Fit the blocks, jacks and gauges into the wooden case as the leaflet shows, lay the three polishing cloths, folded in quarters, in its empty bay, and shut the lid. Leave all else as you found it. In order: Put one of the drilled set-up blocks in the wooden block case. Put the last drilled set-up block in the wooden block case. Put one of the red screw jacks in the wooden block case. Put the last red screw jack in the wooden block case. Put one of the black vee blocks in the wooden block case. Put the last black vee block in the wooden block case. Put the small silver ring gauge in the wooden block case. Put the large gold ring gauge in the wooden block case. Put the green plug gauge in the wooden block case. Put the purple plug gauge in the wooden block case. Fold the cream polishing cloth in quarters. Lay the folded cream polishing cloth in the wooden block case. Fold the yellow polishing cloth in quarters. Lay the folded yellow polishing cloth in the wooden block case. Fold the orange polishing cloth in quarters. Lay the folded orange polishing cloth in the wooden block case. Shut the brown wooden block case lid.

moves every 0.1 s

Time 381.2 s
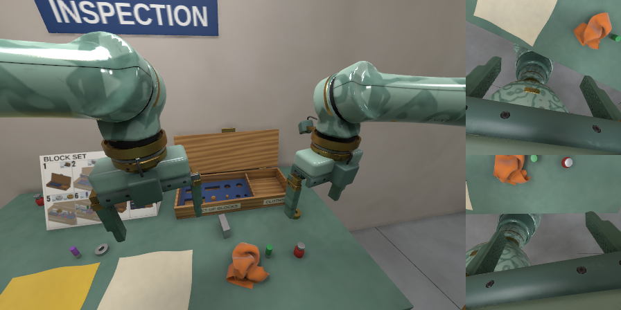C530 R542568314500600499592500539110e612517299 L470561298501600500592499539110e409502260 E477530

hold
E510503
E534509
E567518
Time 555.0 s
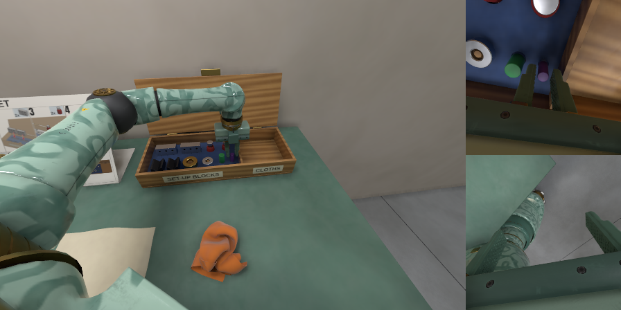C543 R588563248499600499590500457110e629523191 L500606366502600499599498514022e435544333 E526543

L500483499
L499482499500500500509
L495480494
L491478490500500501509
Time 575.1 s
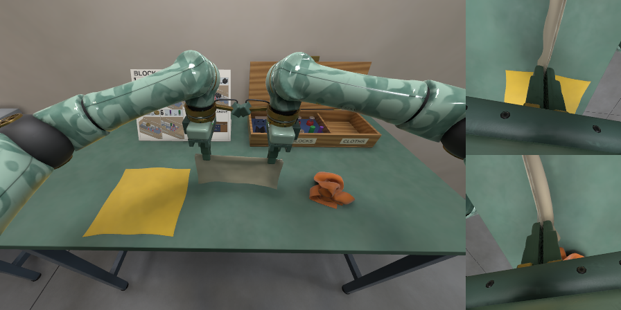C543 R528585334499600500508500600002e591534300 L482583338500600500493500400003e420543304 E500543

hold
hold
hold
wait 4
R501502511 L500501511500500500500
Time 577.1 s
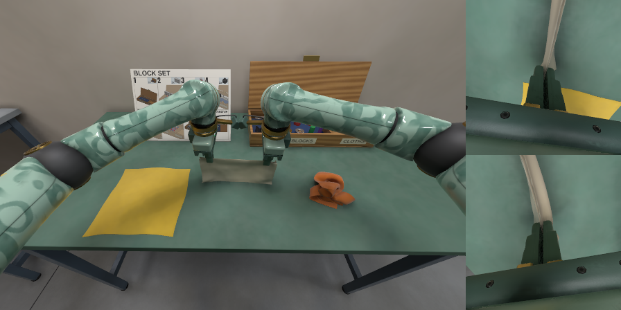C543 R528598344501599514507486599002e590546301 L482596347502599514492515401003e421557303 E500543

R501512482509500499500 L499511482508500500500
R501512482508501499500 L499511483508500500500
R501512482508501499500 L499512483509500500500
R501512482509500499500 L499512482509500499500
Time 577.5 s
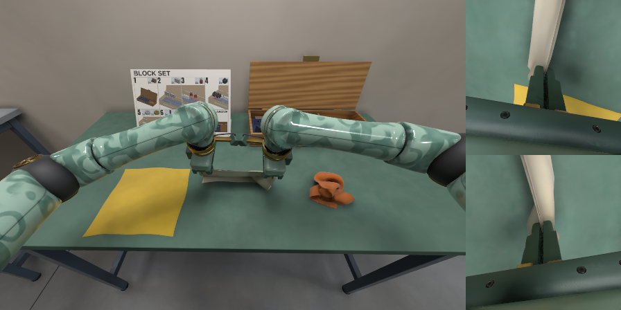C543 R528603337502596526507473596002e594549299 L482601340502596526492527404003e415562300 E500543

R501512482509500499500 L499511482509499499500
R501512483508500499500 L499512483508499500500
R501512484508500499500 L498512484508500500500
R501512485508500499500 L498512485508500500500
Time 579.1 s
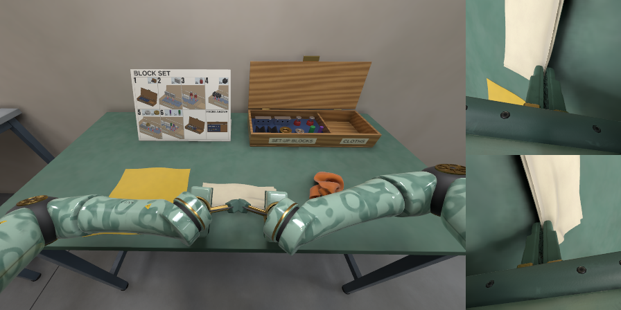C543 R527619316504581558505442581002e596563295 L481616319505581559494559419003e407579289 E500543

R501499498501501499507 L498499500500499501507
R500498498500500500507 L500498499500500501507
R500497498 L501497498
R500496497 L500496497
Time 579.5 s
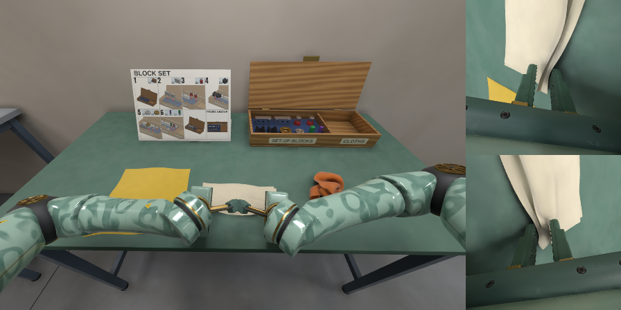C543 R528618316504581559505441581019e596563295 L481616319504581559494559419020e407578289 E500543

R500495493 L500495494
R500493490500500500503 L499493491500500500503
R500492489 L499492489
R500492488 L500491488e502502499
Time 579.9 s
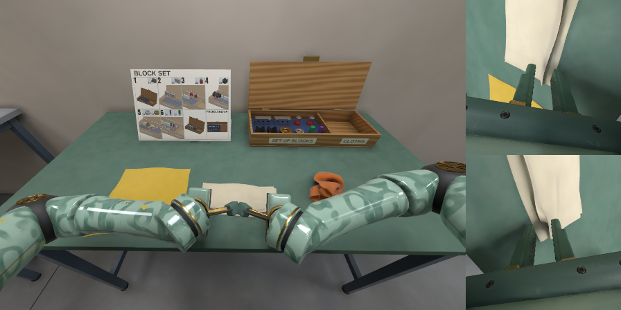C543 R528615312504581559506441581022e595562296 L481613316505581559494559419023e407578289 E500543

R499493488 L500492488
R499492489499501500505 L498492490500499500504
R501489494495506502500 L491489495495496499500
R503486501491511504504 L484486501490494499500
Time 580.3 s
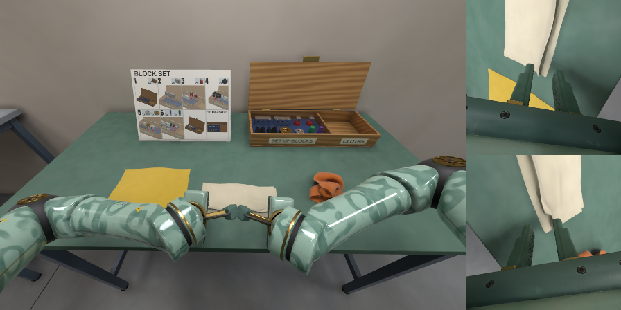C543 R527612308505583556509444582027e594559297 L479609312504583556496556418027e407577290 E500543

R503485503489513505500 L480485504488493499500
R503484503489513505503 L479485505488492499504
R503484503489514505500 L479484504488492499500
R502484503489514505504 L480483504488492498500
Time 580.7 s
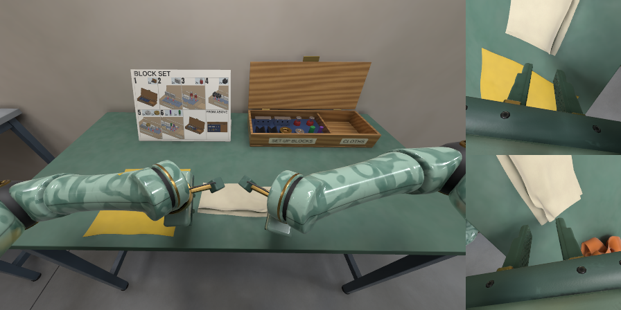C543 R529605310508591541530459586034e595551298 L470603314500591541506541409031e400567291 E500543

R502484502489513505500 L480483504488492498500
R502484502489513505504e505488499 L480484504488492499505
R502483503489513505500 L480484503488492499500
R502484503489513505504 L480484503488493499500
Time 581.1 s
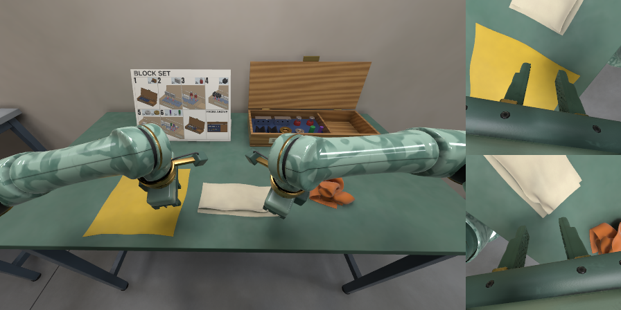C543 R530598311508597523550476583042e597545298 L462596315498597524518524405036e393558290 E500543

R502483503489514505500 L480483504488493499500
R502483502489513505503 L481483503488492499504
R502483502489513505500 L481483503489492499500
R501484502490512505500 L482484503490493499500
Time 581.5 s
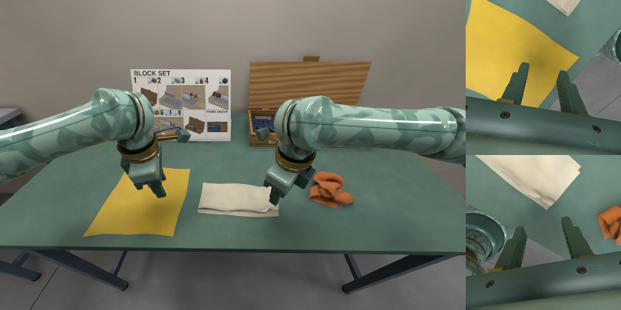C543 R531591312503600506567494574049e600539296 L453588317499600506529507405040e389549287 E500543

R500490501494508503500 L488490502493496499500
hold
hold
hold
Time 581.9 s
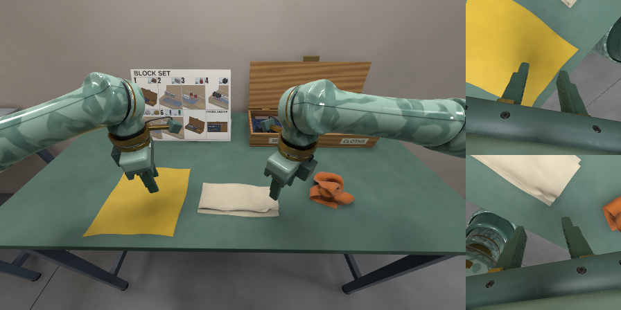C543 R531588313500600501573499569049e600537296 L450586317500600500533500406040e387547287 E500543

hold
hold
R500500500
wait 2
R500500499
hold
R499501500500501500500
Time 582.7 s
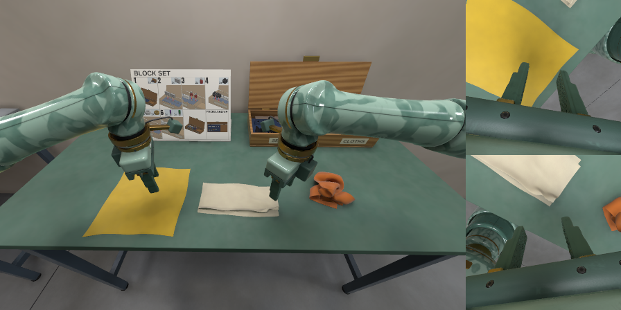C543 R531589313501600501572499569049e600537296 L450586317500600500533500406040e387547287 E500543

R493504503500507500500
R487508507500513500500
R483510509500515500500
R483511509500515501500e484507508
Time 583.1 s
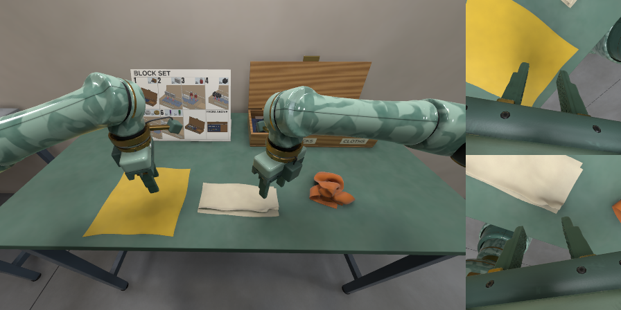C543 R525593316501600500584499555049e595538299 L450586317500600500533500406040e387547287 E500543

R483511508500515501500e485508507
R483510508500515501500
R483511509500516500500
R482511509500516501500
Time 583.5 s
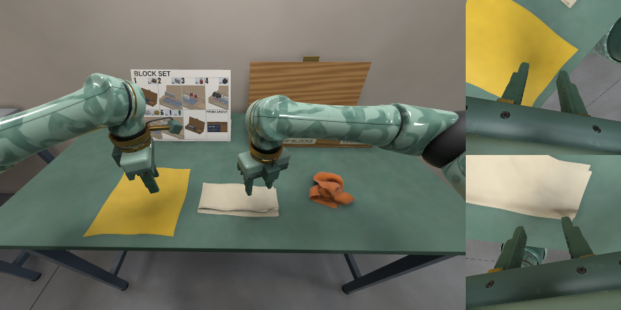C543 R518598320501600500594499533049e588540302 L450586317500600500533500406040e387547287 E500543

R483510509501515501500
R483510508500515501500
R483510508500515500500
R483510508500515500500
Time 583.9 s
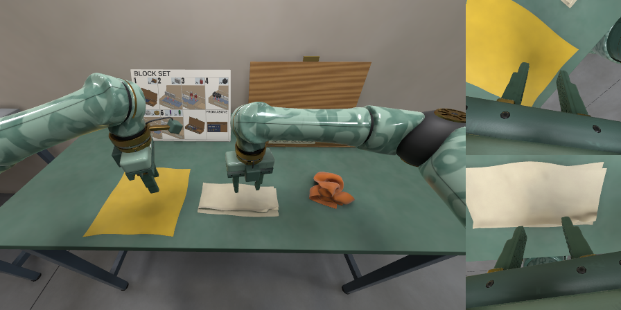C543 R510603324501600499599499511049e580542305 L450586317499600500533500406040e387547287 E500543

R483510509501515501500
R485511508501514501500
R491514504500509501500
R496517501
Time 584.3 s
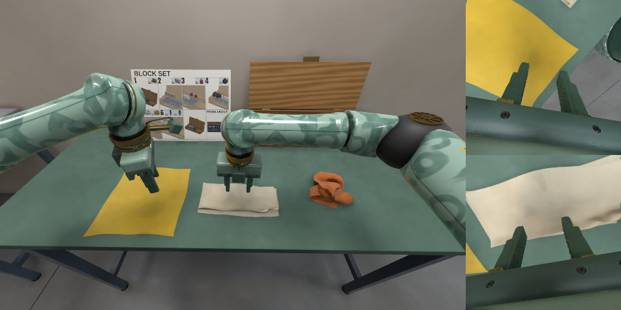C543 R505609327500600499600500494049e574544306 L450586317500600500533500406040e388547287 E500543

R500518500
R500519500
R500519500e499516499
R500517499e498515499
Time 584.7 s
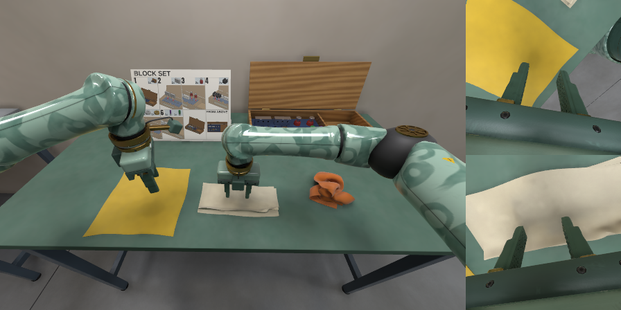C543 R505617327500600499600500495049e573550306 L450586317500600500533500406040e387547287 E500543

R500510500
hold
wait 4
R500499499
hold
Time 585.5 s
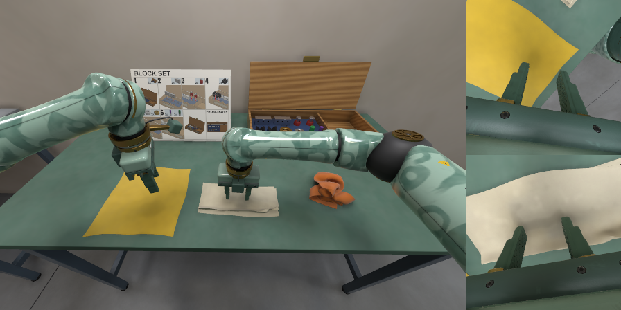C543 R505618327500600500600500495049e573552305 L450586317500600500533500406040e387547287 E500543

hold
R500501500
R500504500
R500506500500501499500
R500506499
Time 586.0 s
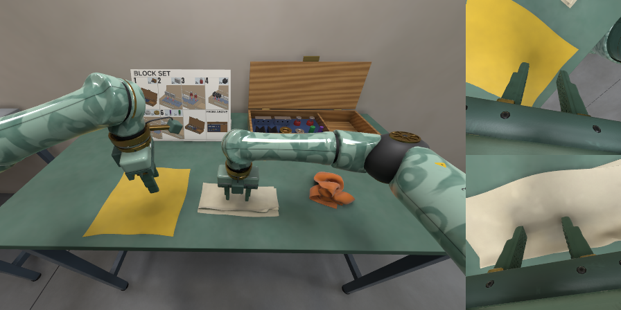C543 R505620327501600500600499494049e572553305 L450586317500600500533500406040e387547287 E500543

R500505499
R500504500
R500502500
hold
hold
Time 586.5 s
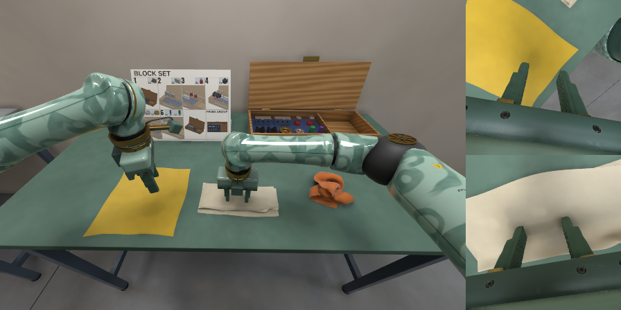C543 R505622327501600500600499494049e572554305 L450586317500600500533500406040e387547287 E500543

R500501500
R500502500501500500492
hold
R501502500500500500490
hold
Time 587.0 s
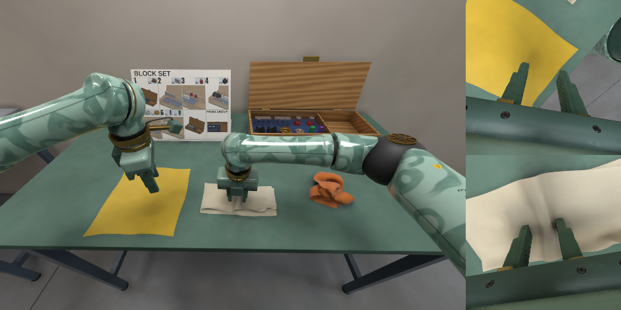C543 R505622327501600500600499494034e572554305 L450586317500600500533500406040e387547287 E500543

R500502499500500500510
hold
hold
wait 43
R501502500500500500492
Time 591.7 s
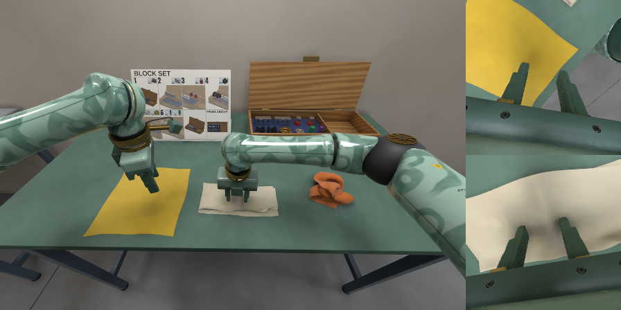C543 R505622327501600501600499494044e572554305 L450586317500600500533500406040e387547287 E500543

hold
hold
hold
R500502499499500500494
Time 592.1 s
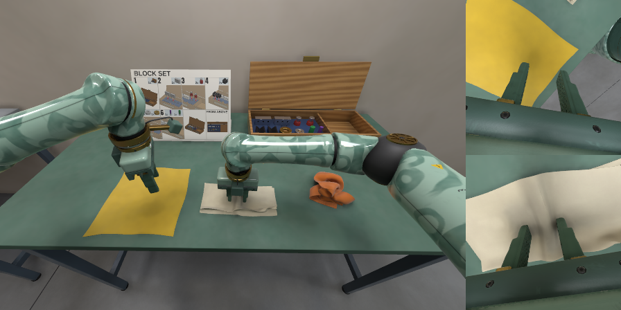C543 R505622327501600500600499494030e572554305 L450586317500600500533500406040e387547287 E500543

hold
hold
hold
R500502500500500500494
hold
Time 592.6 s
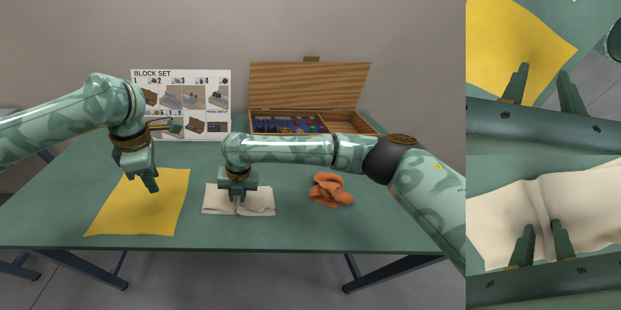C543 R505622327501600500600499494024e572554305 L450586317500600500533500406040e387547287 E500543

hold
hold
R501502499500500500494
hold
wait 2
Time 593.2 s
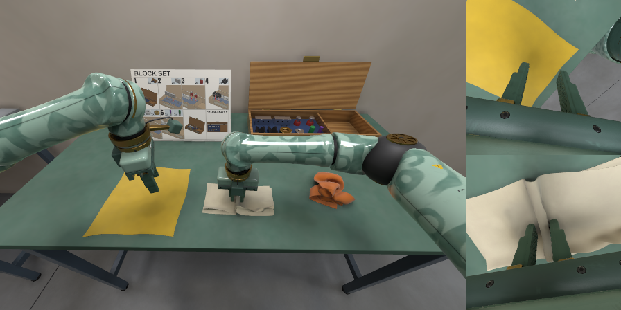C543 R505622327501600500600499494019e572554305 L450586317500600500533500406040e387547287 E500543

R500502500500500500493
hold
hold
hold
R501502499500500500496
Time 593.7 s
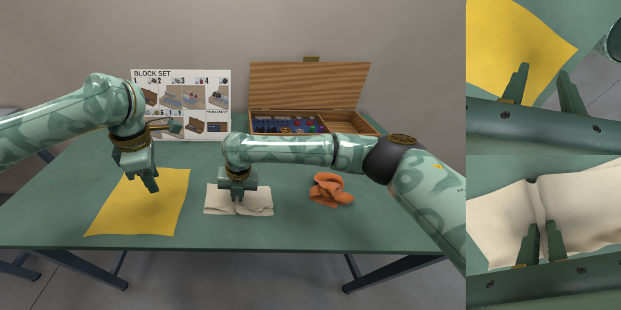C543 R505622327501600500600499494012e572554305 L450586317500600500533500406040e387547287 E500543

hold
hold
hold
R500502500500500500495
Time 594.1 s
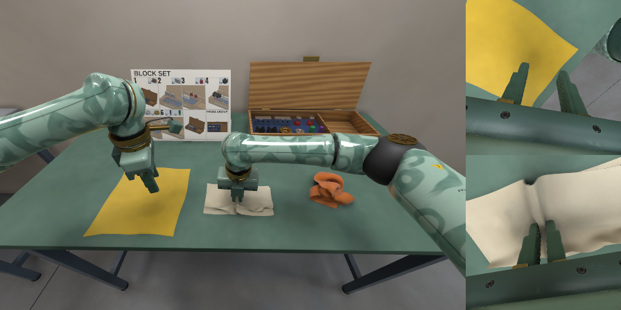C543 R505622327501600500600499494005e572554305 L450586317500600500533500406040e387547287 E500543

R500502500500500500495
hold
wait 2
R500502499500500500490
hold
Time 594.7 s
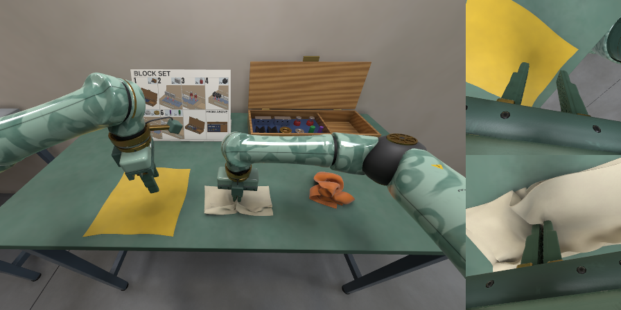C543 R505622327501600501600499494003e572554305 L450586317500600500533500406040e387547287 E500543

hold
hold
R500494499
R500487499
R500483500
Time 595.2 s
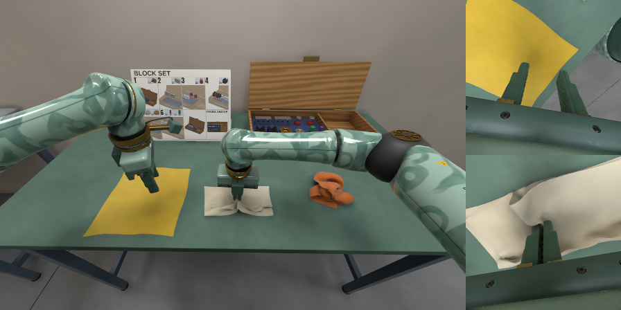C543 R505618327500600500600500494003e572552305 L450586317500600500533500406040e387547287 E500543

R501483499
R501482499
R500482499
R500482500
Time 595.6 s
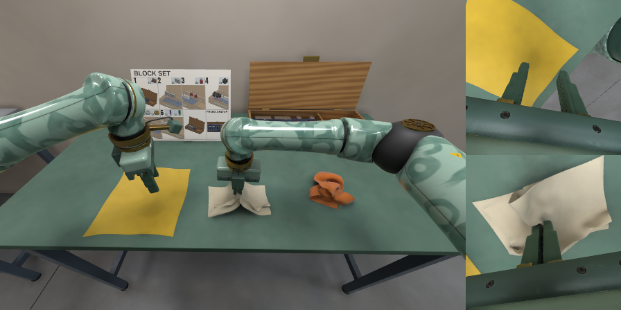C543 R505611327500600500600500494003e573547306 L450586317500600500533500406040e387547287 E500543

R500482499
R500479499
R500476499
R500474499
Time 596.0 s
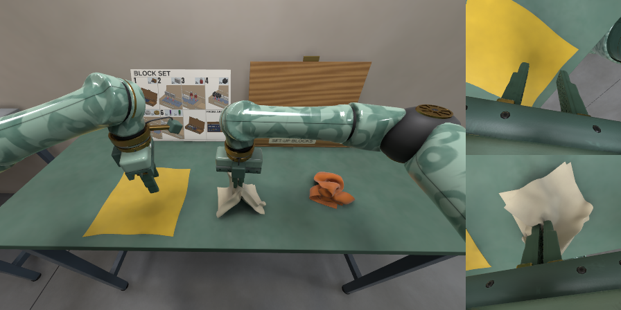C543 R505601327500600501600500494003e573541306 L450586317500600500533500406040e387547287 E500543

R500475499
R501475500
R501475500
R500474499e499486499
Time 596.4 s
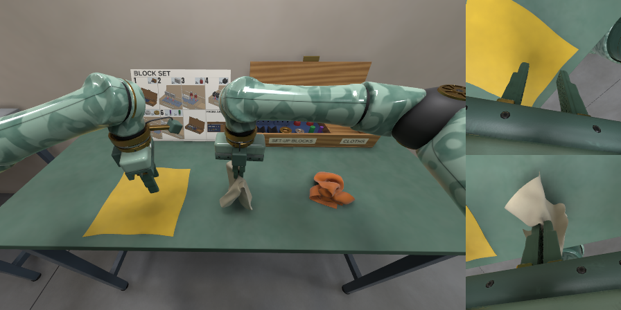C543 R505591327500600500600500494003e574533306 L450586317500600500533500406040e387547287 E500543

R500474499
R500475499
R500476499
R500485499
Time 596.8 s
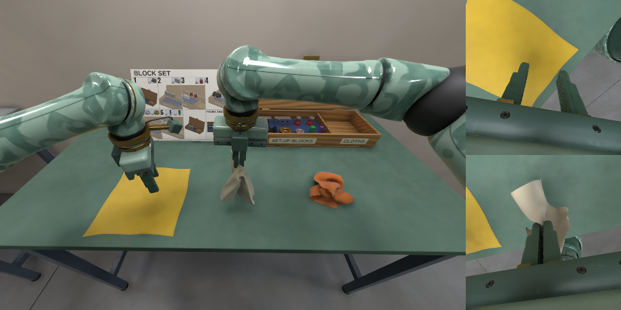C543 R505580327500600500600500494003e574526305 L450586317500600500533500406040e387547287 E500543

hold
R500500500
hold
hold
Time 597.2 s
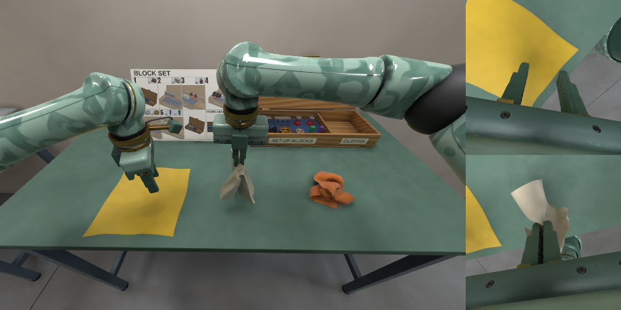C543 R505580327500600500600500494003e573525304 L450586317500600500533500406040e387547287 E500543

hold
hold
hold
hold
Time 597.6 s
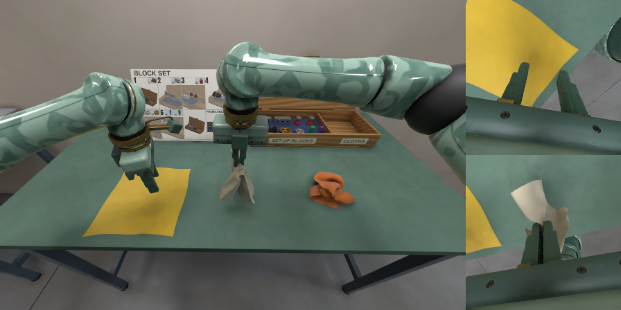C543 R505580327500600500600500494003e573525305 L450586317500600500533500406040e387547287 E500543

hold
hold
hold
hold
R508491502500502500500
